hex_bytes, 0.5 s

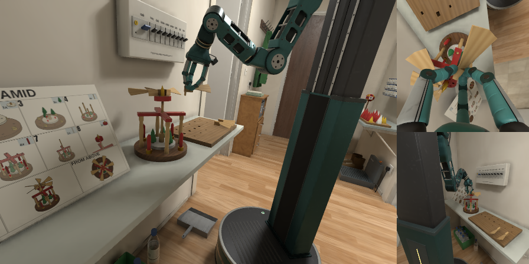R -24 77 776, -20 98 -5, 22 -1 -98, 6, tips 0 -20 153, 5 3 153, -7 4 152. Base. Camera 1112, 3 32 95, 100 -9 0

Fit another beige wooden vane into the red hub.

5358098637E6830922FFF800800800800800800800800800800800800
